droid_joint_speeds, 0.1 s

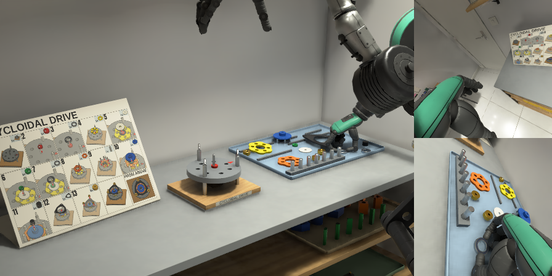R joints -38 20 62 90 79 -67 -67, 125 -613 801, 1 -1 -100, 100 2 1, 16, tips 17 23 106, 17 66 108, 6 43 74, -10 40 66, -22 39 59. L joints 98 27 -38 79 52 -115 30, 540 188 1366, 0 1 -100, -100 0 0, 96, tips 15 12 123, 21 -106 124, 4 -106 125, -13 -107 122, -28 -104 102. Torso joints 329. Base. Camera 624 1385 1572, -2 -94 -34, -100 3 0

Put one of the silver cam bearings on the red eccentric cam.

[0.00, 0.00, 0.00, 0.00, 0.00, 0.00, 0.00, 1.00, 0.002, 0.009, -0.004, 0.005, -0.011, -0.004, 0.000, 0.000, -0.015, 0.000, 0.000, -0.015, 0.004, 0.000, -0.015, 0.00, 0.00, 0.00, 0.00, 0.00, 0.00, 0.00, 0.00, 0.000, 0.000, 0.000, 0.000, 0.000, 0.000, 0.000, 0.000, 0.000, 0.000, 0.000, 0.000, 0.000, 0.000, 0.000, 0.000, 0.000, 0.000, 0.00]
